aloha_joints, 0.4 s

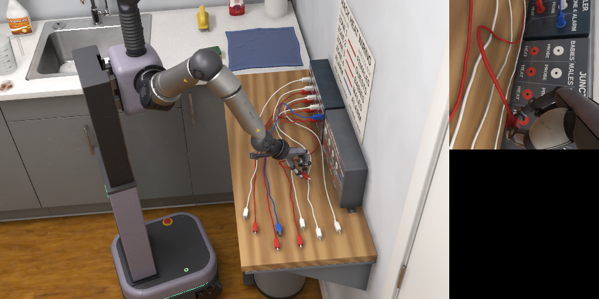R joints 154 35 -39 111 -58 25 -26, 436 -478 75, 24 -53 -82, 91 41 0, 2, tips 16 28 105, 19 49 106, 5 38 53, -8 36 47. Torso joints 846. Base. Camera -174 -1566 1328, 23 70 -68, 93 -35 -5
[2.687, 0.615, -0.674, 1.945, -1.009, 0.445, -0.457, 0.03, 0.016, 0.028, 0.105, 0.019, 0.049, 0.106, 0.005, 0.038, 0.053, -0.008, 0.036, 0.047, 0.846, 0.000, 0.000, 0.000]

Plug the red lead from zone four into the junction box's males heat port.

[2.650, 0.614, -0.658, 1.889, -1.620, 0.625, -0.181, 0.00, 0.019, 0.048, 0.098, 0.017, 0.030, 0.098, 0.005, 0.037, 0.053, -0.008, 0.035, 0.048, 0.845, 0.000, 0.000, 0.000]
